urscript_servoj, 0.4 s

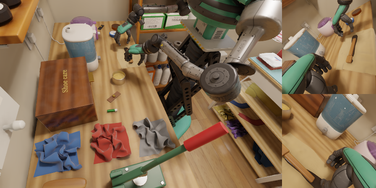R joints -23 29 3 118 28 -56 0, 359 -282 66, -1 0 -100, 98 18 -1, 43, tips 15 18 124, 21 76 125, 4 76 125, -12 77 122, -28 78 109. L joints 43 39 -87 118 13 -49 48, 331 -39 101, 10 -10 -99, -68 72 -14, 44, tips 15 -17 124, 21 -76 125, 4 -76 125, -13 -77 122, -28 -79 109. Torso joints 441. Base. Camera 492 596 614, -21 -59 -78, -97 22 10
servoj([-0.4085, 0.5072, 0.0541, 2.0631, 0.4855, -0.9849, 0.0042]) # right
rq_move(140) # right
set_thumb([0.015, 0.018, 0.124]) # right
set_index([0.021, 0.076, 0.125]) # right
set_middle([0.004, 0.076, 0.125]) # right
set_ring([-0.012, 0.077, 0.122]) # right
set_little([-0.028, 0.078, 0.109]) # right
servoj([0.7483, 0.6786, -1.5218, 2.0551, 0.2260, -0.8481, 0.8352]) # left
rq_move(139) # left
set_thumb([0.015, -0.017, 0.124]) # left
set_index([0.021, -0.076, 0.125]) # left
set_middle([0.004, -0.076, 0.125]) # left
set_ring([-0.013, -0.077, 0.122]) # left
set_little([-0.028, -0.079, 0.109]) # left
set_torso([0.441])
set_base([0.000, 0.000, 0.0000])

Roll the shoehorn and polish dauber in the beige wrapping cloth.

servoj([-0.3866, 0.5428, 0.0750, 2.0008, 0.5557, -0.9569, -0.0415]) # right
set_little([-0.028, 0.079, 0.109]) # right
servoj([0.6682, 0.5037, -1.4691, 1.9382, 0.1043, -1.0775, 1.0362]) # left
set_base([0.000, 0.000, -0.0002])
